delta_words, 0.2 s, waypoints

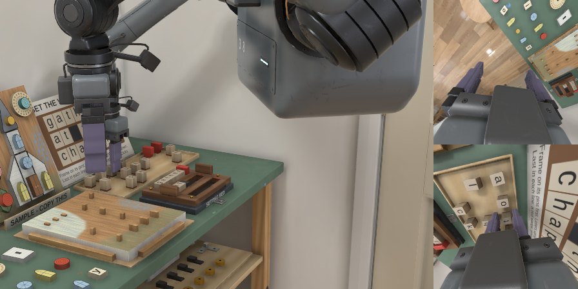R -262 551 1555, 0 100 0, -88 0 47, 30. L -180 319 956, 0 100 0, -19 0 98, 94. Base. Camera 587, 0 31 95, 100 0 0

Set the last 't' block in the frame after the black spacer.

R down 1 close 30 B500500500
